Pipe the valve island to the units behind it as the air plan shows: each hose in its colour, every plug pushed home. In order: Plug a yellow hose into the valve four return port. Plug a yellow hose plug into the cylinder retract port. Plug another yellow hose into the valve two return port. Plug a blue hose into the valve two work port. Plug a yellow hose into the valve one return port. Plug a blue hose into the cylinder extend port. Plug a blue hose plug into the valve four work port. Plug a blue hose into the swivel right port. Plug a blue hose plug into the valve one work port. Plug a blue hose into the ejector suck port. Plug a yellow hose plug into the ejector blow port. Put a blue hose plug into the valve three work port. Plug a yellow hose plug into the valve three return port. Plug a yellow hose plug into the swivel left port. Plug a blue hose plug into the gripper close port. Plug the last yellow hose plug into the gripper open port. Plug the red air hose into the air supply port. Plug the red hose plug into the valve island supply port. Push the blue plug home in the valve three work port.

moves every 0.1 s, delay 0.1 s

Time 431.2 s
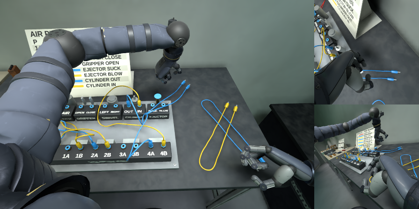C549 R558605284416548476460474588013t517527607i518567607m506543575r490540566l479539559e619599197 L517604383547585522588455487014t517473607i517433608m506456574r490460566l478461560e443550343 E526549

L527515509512520518500
L525515508511519517500
L523516506511516516500
L517520504509512512500
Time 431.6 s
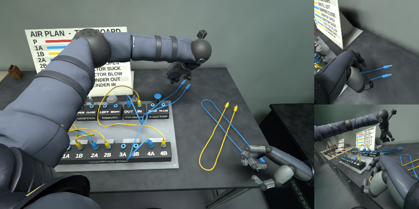C549 R558605284416548476460474588013t517527607i518567607m506543575r490540566l479539559e619599197 L528611387530592525587484454014t517473607i517433608m506456574r490460566l478461560e460550343 E526549

L511524502506508508500
L505523501503504504500
L502518500
L500510500
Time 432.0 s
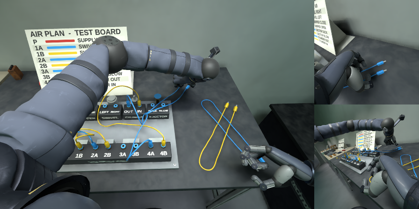C549 R558605284416548476460474588013t517527607i518567607m506543575r490540566l479539559e619599197 L533620389521593530582501442014t517473607i517433608m506456574r490460566l478461560e469554341 E526549

hold
L499501500
hold
L500500500
L502502502
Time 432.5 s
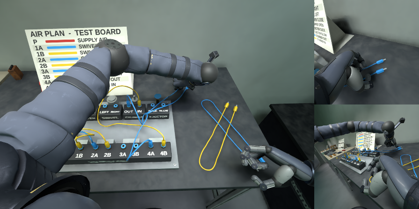C549 R558605284416548476460474588013t517527607i518567607m506543575r490540566l479539559e619599197 L533623389521593530582500442014t517473607i517433608m506456574r490460566l478461560e469556341 E526549

L505506506
L507509508
L507510509
L506511508500500499500
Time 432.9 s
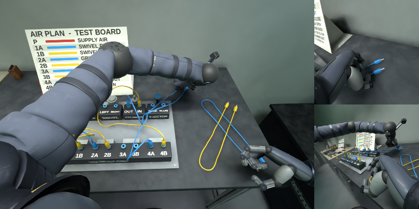C549 R558605284416548476460474588013t517527607i518567607m506543575r490540566l479539559e619599197 L535625391521593530582500442014t517473607i517433608m506456574r490460566l478461560e472557340 E526549

L505511507
L504510505
L503511503
L501511502
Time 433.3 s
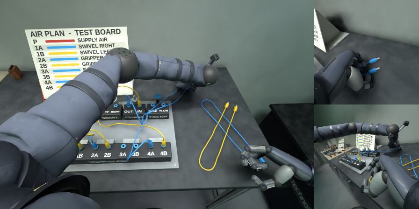C549 R558605284416548476460474588013t517527607i518567607m506543575r490540566l479539559e619599197 L537630394522593530582500442014t517473607i517433608m506456574r490460566l478461560e476561339 E526549

L500509501
L501507501
L502505502
L503503503
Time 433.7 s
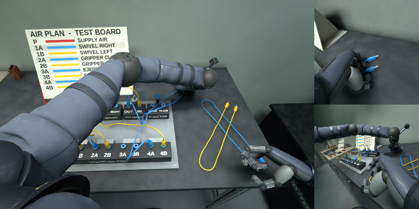C549 R558605284416548476460474588013t517527607i518567607m506543575r490540566l479539559e619599197 L537634395522593530582500442014t517473607i517433608m506456574r490460566l478461560e477563338 E526549

L503502504
L502502503
hold
hold
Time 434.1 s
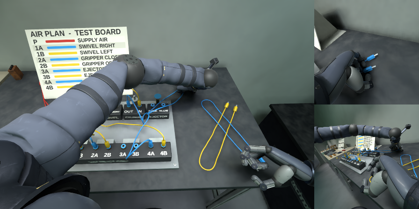C549 R558605284416548476460474588013t517527607i518567607m506543575r490540566l479539559e619599198 L539635396522593530582500442013t517473607i517433608m506456574r490460566l478461560e479564337 E526549

Lt500496500i501505500
hold
Li501505500
Lt500497500i500505500
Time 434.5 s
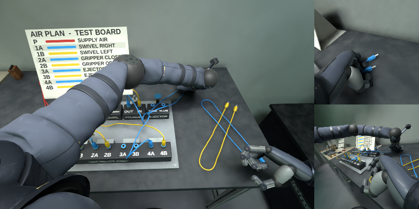C549 R558605284416548476460474588013t517527607i518567607m506543575r490540566l479539559e619599197 L539635396522593531582500442009t518470606i518437608m506456574r490460566l478461560e479564337 E526549

Li500505500
Lt500498500i501505500
Lt500497500i501505500
L501499499t500497500i500501500
